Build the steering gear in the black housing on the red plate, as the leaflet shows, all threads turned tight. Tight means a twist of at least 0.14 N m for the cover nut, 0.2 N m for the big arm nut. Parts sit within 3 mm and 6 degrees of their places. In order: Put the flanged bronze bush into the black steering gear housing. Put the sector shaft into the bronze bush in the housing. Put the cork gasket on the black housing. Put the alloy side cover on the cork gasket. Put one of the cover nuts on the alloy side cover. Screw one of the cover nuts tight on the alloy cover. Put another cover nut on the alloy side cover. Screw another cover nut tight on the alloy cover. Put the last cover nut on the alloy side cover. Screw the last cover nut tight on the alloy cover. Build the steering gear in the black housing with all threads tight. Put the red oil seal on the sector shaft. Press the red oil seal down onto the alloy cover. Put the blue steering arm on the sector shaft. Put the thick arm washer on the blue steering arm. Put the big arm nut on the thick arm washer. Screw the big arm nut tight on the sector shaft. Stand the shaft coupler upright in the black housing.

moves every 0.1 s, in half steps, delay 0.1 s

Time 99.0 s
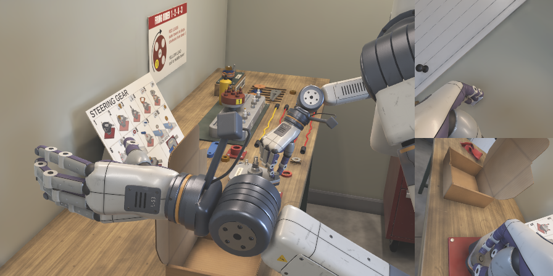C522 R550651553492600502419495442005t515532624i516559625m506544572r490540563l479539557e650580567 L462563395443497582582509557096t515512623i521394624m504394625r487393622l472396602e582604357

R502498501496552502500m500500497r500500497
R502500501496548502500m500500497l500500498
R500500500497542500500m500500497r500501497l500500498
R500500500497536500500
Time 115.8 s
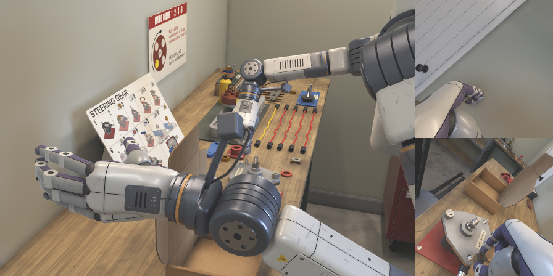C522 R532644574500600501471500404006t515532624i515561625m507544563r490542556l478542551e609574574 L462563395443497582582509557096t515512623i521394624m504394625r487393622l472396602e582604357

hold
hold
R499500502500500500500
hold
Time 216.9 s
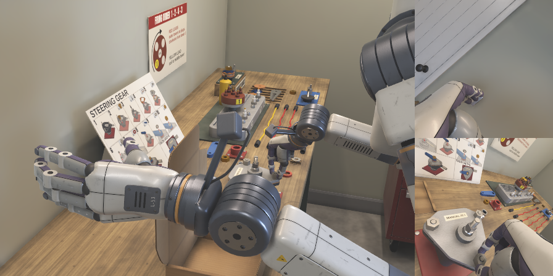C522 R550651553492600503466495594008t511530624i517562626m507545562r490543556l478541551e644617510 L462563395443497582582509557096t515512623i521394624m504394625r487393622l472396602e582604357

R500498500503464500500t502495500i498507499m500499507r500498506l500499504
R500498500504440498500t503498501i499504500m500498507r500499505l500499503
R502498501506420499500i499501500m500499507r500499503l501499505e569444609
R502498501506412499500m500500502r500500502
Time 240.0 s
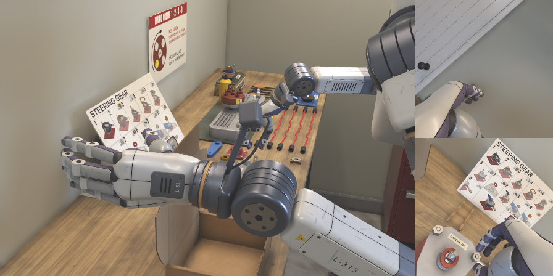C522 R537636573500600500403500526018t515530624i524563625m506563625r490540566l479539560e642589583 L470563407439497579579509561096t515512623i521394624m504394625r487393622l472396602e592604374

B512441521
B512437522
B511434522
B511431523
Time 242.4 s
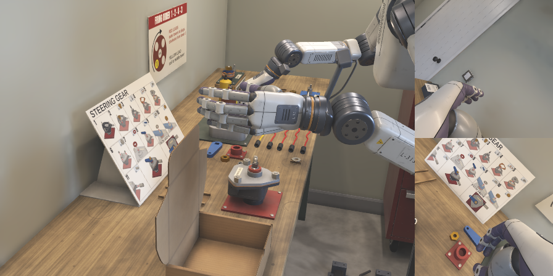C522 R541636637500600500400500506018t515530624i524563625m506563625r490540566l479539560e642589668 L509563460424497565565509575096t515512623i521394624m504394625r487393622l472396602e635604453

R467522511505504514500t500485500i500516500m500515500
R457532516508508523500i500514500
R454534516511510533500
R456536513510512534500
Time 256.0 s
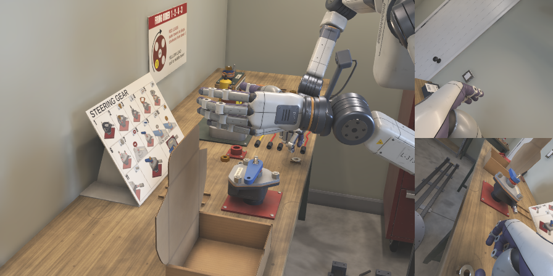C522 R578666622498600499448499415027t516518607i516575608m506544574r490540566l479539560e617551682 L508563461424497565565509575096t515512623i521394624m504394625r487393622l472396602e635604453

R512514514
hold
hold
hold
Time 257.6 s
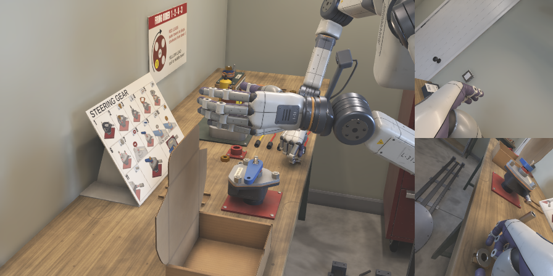C522 R579676624501600500449500414021t517522607i517572608m506544574r490540566l479539560e614558680 L509563461424497565565509575096t515512623i521394624m504394625r487393622l472396602e635604453

Ri500495500
Ri500495500
Rt500502500i500495500
Rt500503500i500495500
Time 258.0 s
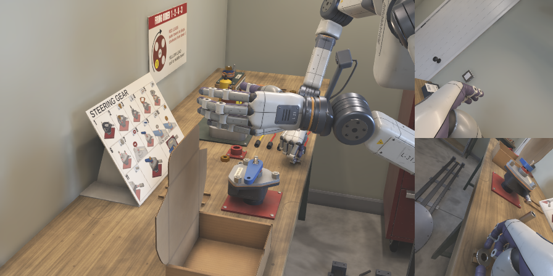C522 R579676624501600500449500414016t517524607i517566608m506544574r490540566l479539560e614558680 L509563461424497565565509575096t515512623i521394624m504394625r487393622l472396602e635604453

Rt501504500i501495500
Rt501504500i501495500
Rt500501499i500498499m500500499r500500499l500500499
Rt500504498i501496497m500500497r500500497l500500497
Rl501500497
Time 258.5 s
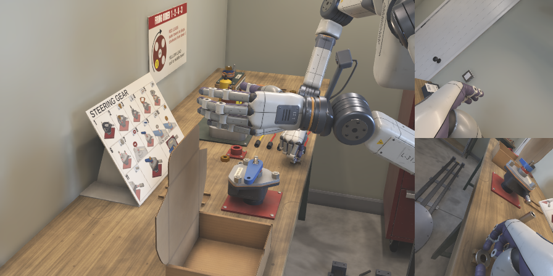C522 R579675624501600500449500414014t517525607i518564609m506544574r490540566l479539559e614558680 L509563460424497565565509575096t515512623i521394624m504394625r487393622l472396602e635604453

Rt500505498i501494498m500500497r500500497
Rm500500497r500500497l501501498
hold
Rm500500497r500500497l500500498
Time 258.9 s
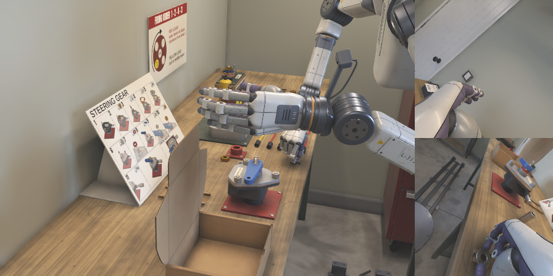C522 R579676624501600500449500414014t517526607i518565609m506544570r491540562l479540556e614558680 L509563461424497565565509575096t515512623i521394624m504394625r487393622l472396602e635604453

Rm500500497l500500498
hold
R500498500m500500497r499501498l500501498
R500490500
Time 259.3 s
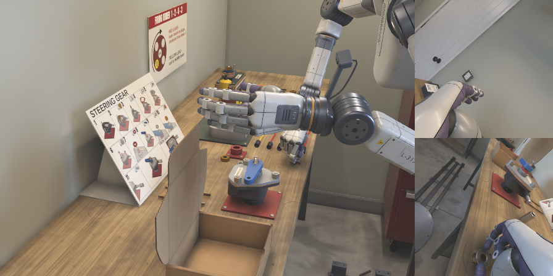C522 R579675624501600500449500414014t517526607i518565609m506544566r491540559l479540554e614557680 L509563461424497565565509575096t515512623i521394624m504394625r487393622l472396602e635604453

R498478499
R496470495
R488462482500502500500i501493497m500501500r500502499
R475452462500504500500
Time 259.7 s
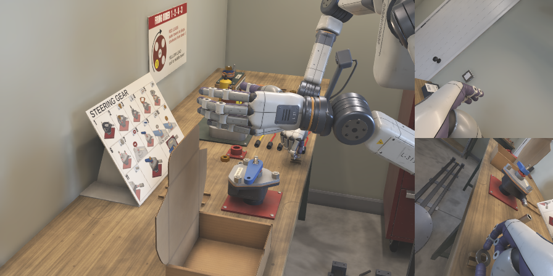C522 R578670623500600500448500414014t517526607i518565609m506544565r490541558l478541553e614553681 L509563461424497565565509575096t515512623i521394624m504394625r487393622l472396602e635604453

R464444447500506500500
R459446438500508500500
R455450433498510499500
R456454431498510499500
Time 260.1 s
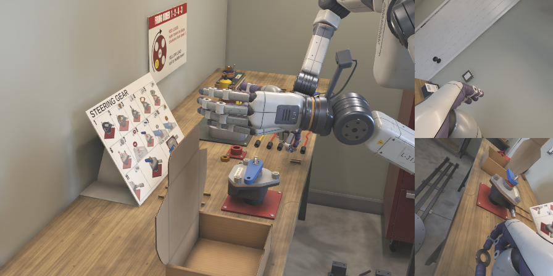C522 R570659611501600499444500417014t517526607i518565609m506545565r490542557l479541553e611552681 L509563460424497565565509575096t515512623i521394624m504394625r487393622l472396602e635604453

R454454430498510499500
R453456429498510499500
R453460429498510499500
R453462429500510500500
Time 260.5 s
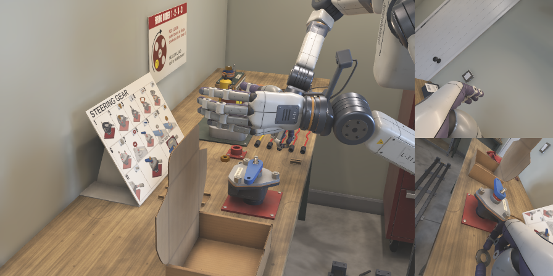C522 R561650596502600499438500422014t517526607i518565609m506545565r490542557l479541553e604554677 L509563461424497565565509575096t515512623i521394624m504394625r487393622l472396602e635604453

R453462429500510500500e447512471
R453464429500510500500
R451466428498510499500
R451468425498510499500
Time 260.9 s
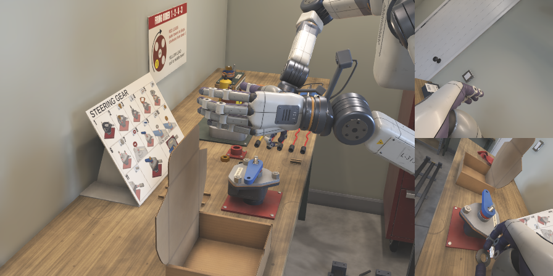C522 R552643581502600498433500426014t517526607i518565609m506545565r490542557l479541553e592557670 L509563461424497565565509575096t515512623i521394624m504394625r487393622l472396602e635604453

R450470426499510502500
R451474425499508502500e440510447
R452480426500508500500
R451486428500506500500
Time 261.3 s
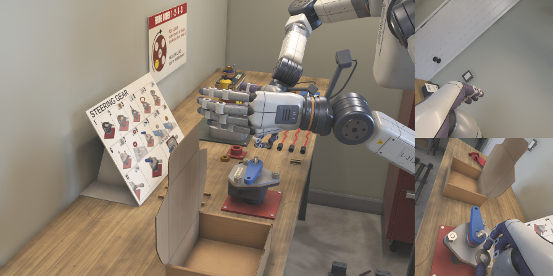C522 R542637566502600498428500430014t517526607i518565609m506545565r490542557l479541553e580559659 L509563461424497565565509575096t515512623i521394624m504394625r487393622l472396602e635604453

R462502443498504499500
R476516465
R491520486
R498512496
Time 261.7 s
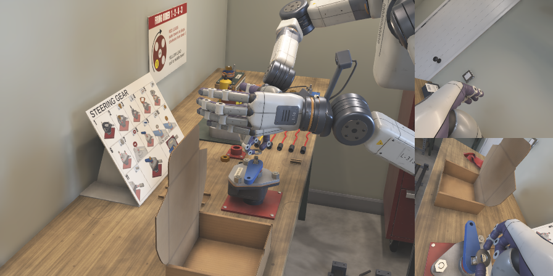C522 R536639557503600497427500432014t517526607i518565609m506545565r490542557l479541553e574563651 L509563460424497565565509575096t515512623i521394624m504394625r487393622l472396602e635604453

hold
hold
hold
R499504502502502504500
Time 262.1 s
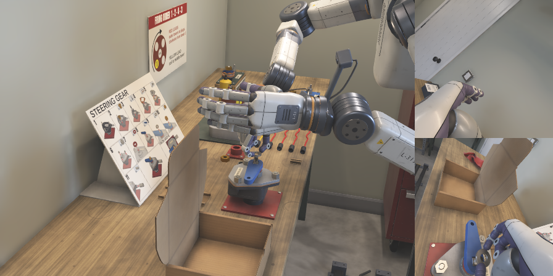C522 R536640557503600497427500432014t517526607i518565609m506545565r490542557l479541553e575563651 L509563461424497565565509575096t515512623i521394624m504394625r487393622l472396602e635604453

R499506502503502510500
R500512503
R502518501
R500526500
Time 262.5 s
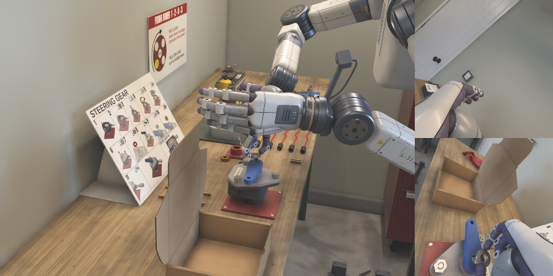C522 R536642558499600498426498432014t518526607i518565609m506545565r490542557l479541553e576566651 L509563461424497565565509575096t515512623i521394624m504394625r487393622l472396602e635604453

R500528500
R500518500e498504496
Re495496496
hold
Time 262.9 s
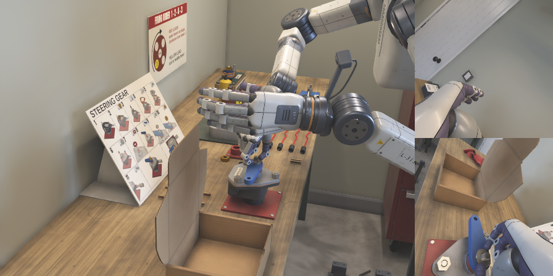C522 R536646558499600498426498432014t518526607i518565609m506545565r490542557l479541553e576568650 L509563461424497565565509575096t515512623i521394624m504394625r487393622l472396602e635605453

hold
hold
Rt499502499i500496498
Rt500499500i500499500
Rt500498500i500502500
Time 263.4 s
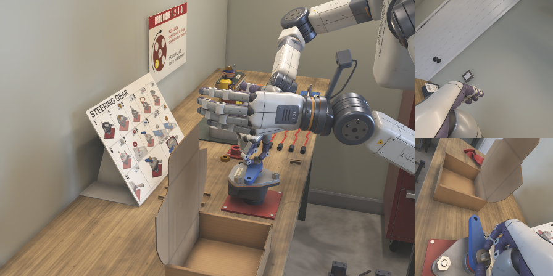C522 R536646558499600498426498432014t517526607i517565609m506545565r490542557l479541553e576568650 L509563461424497565565509575096t515512623i521394624m504394625r487393622l472396602e635604453

Rt500495500i500505500
Rt499491501i499510499m500499502r500500502l500500502
Rt498492501m500499505l500500503
Rt498494500m500500506r500498506l500499503
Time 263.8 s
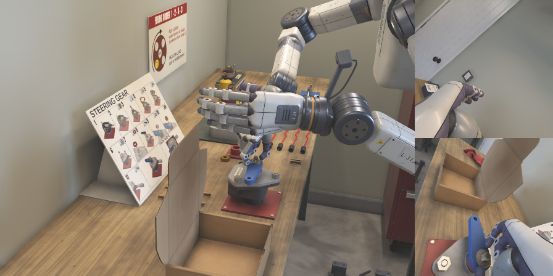C522 R536646558499600498426498432026t517518608i517574608m506544567r490542559l478541554e576568650 L509563461424497565565509575096t515512623i521394624m504394625r487393622l472396602e635604453

Rt500500499m500500506l500500503
R500490500t501502499i500500499m500500505r500499504l500500502
R500470500r500500502l500500502
R498452499i500499500r500500502
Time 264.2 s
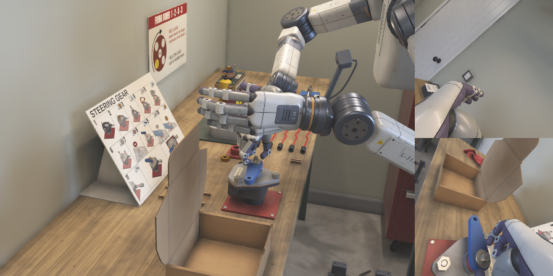C522 R536643558498600498426497432026t517518607i516575607m506544574r490540564l478541557e576566650 L509563461424497565565509575096t515512623i521394624m504394625r487393622l472396602e635604453

R500446500r500500502
R500456500l500500501
R500478500t500501500
Rl501499501
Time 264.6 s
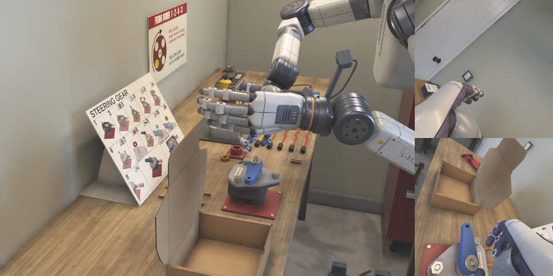C522 R536635558498600498426497432025t517519607i516574608m506544574r490540566l478540558e575562652 L509563461424497565565509575096t515512623i521394624m504394625r487393622l472396602e635604453

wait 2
Rt500500501i500501502
Rt501495508i499507510
Rt503485515i498519516
Rt499475515i499525513
Rt498474508i500519506
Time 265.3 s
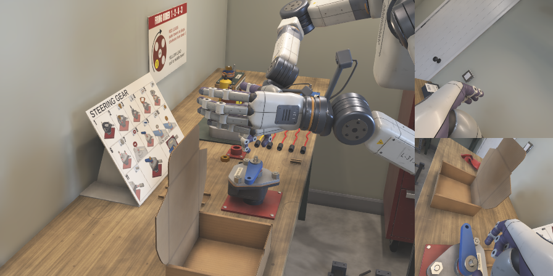C522 R536635558499600498426498432041t519510619i515589622m506544574r490540566l479539559e575562652 L509563461424497565565509575096t515512623i521394624m504394625r487393622l472396602e635604453

Rt498484502l500500501
Rt499494499i501505499
Rt499497499i500503499
hold
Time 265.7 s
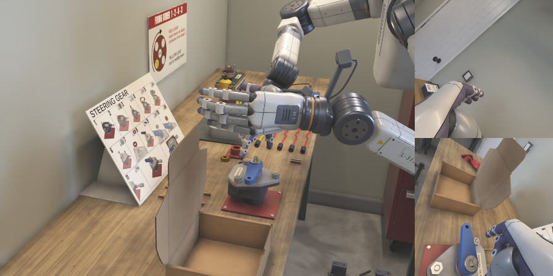C522 R536635558499600498426498432069t516490623i515604624m506544574r490540566l479539560e575562652 L509563461424497565565509575096t515512623i521394624m504394625r487393622l472396602e635604453

Rt499500500i500499500
R497504515500502503500t500517502i500483502
R493510537500506507500
R491516553499514514500t500515501i500486501
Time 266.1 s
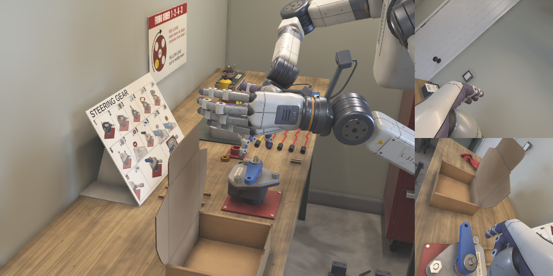C522 R535636561496600498425496434052t515501625i515592626m506544574r490540566l479539560e577563654 L509563460424497565565509575096t515512623i521394624m504394625r487393622l472396602e635604453

R492516556498522520500t500510500i500489500
R494516553495526524500t500511500i500490500
R494516550494530525500t500512500i500490500e572558527
R493516547493530527500t500510500i500496500e570556519
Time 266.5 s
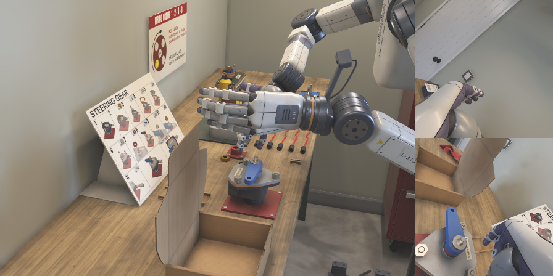C522 R533639572481598497417482448033t515514625i515579626m506544574r490540566l479539560e590573661 L509563461424497565565509575096t515512623i521394624m504394625r487393622l472396602e635604453

R493516547491532526500t500502500i500495500e571554514
R493518547491530526500t500502500i500496500e570552509
R493518547488530526500t500500499i500497499e569550503
R492518549488530523500t500507499i500493499m500500498r500500498l500500498
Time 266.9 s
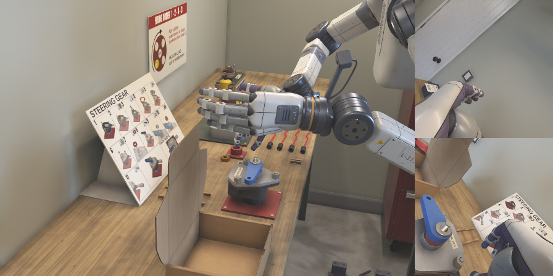C522 R530642581463593496412464468026t515518625i515574626m506544574r490540566l479539560e604583663 L509563461424497565565509575096t515512623i521394624m504394625r487393622l472396602e635604453

R492518551486532519500t500501500i500498500m500500501r500499500l500499500
R490520555483534513500t500504500i500495500m500500499r500500499l500500499
R488522558483534507500t500499500i500502500m500500501r500500501l500500501
R485522558482536502500
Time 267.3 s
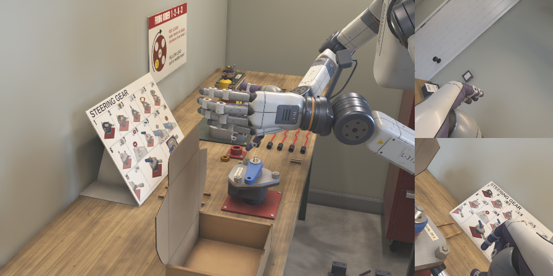C522 R528646592453588496412453494020t515522624i515570625m506544573r490540565l478539559e615589663 L509563460424497565565509575096t515512623i521394624m504394625r487393622l472396602e635604453

R485524558482536497500m500500501e515510496
R487522555484534491500e504504498
R487520552486532485500e494498501
R488520548488532479500
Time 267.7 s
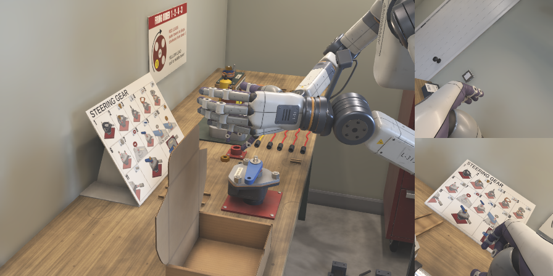C522 R525651604458591496411459521023t515521624i515573625m506544574r490540566l478539560e617591663 L509563461424497565565509575096t515512623i521394624m504394625r487393622l472396602e635604453

R486518544489530475500
R485518541493530473500
R486518544494530474500
R487520542496530472500
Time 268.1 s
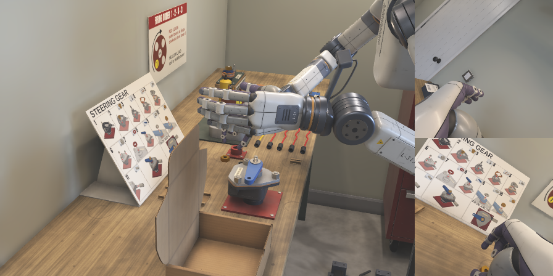C522 R523655613474597498412477542023t515521624i515573625m506544574r490540566l478539560e613590662 L509563461424497565565509575096t515512623i521394624m504394625r487393622l472396602e635604453

R487520542497528473500
R486524544497528473500e463494486
R486528544500528473500
R486532539501522478500
